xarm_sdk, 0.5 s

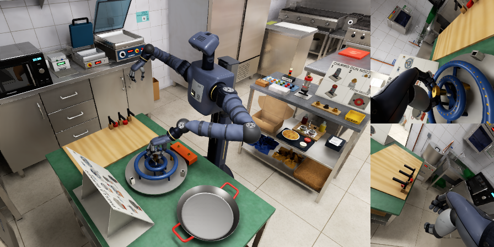R 361 -386 1097, 0 0 -100, 100 0 0, 36, tips 15 22 124, 21 72 125, 4 73 126, -13 73 122, -28 75 110. L 534 268 982, 35 18 -92, -79 59 -18, 22, tips 16 -28 124, 24 -68 126, 6 -62 124, -10 -43 56, -22 -42 51. Base. Camera 854 1087 1819, -42 -69 -59, -86 51 2
right.set_servo_cartesian([361.3, -386.2, 1097.4, 180.0, -0.1, 89.8])
right.set_gripper_position(318)
right.move_thumb(14.7, 21.5, 124.2)
right.move_index(21.2, 72.3, 125.2)
right.move_middle(3.6, 72.7, 125.5)
right.move_ring(-12.9, 72.8, 121.8)
right.move_little(-27.9, 74.6, 109.7)
left.set_servo_cartesian([533.6, 267.6, 982.3, -168.9, 20.2, -122.8])
left.set_gripper_position(192)
left.move_thumb(16.3, -28.3, 124.4)
left.move_index(23.5, -67.6, 125.7)
left.move_middle(6.4, -62.5, 124.2)
left.move_ring(-10.0, -42.6, 55.7)
left.move_little(-21.9, -42.0, 50.8)
base.move(0.0, 0.0, 0.0)

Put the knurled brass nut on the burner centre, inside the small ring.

right.set_servo_cartesian([361.7, -386.8, 1097.0, 180.0, -0.1, 89.7])
right.set_gripper_position(317)
right.move_thumb(14.6, 21.6, 124.2)
right.move_index(21.2, 71.7, 125.2)
right.move_little(-27.8, 74.8, 109.7)
left.set_servo_cartesian([532.5, 267.5, 980.4, -168.2, 25.2, -122.2])
left.set_gripper_position(62)
left.move_thumb(18.4, -41.7, 120.9)
left.move_index(22.2, -56.1, 122.6)
left.move_middle(6.3, -63.4, 124.2)
left.move_ring(-10.1, -42.6, 55.7)
left.move_little(-21.2, -41.2, 51.4)
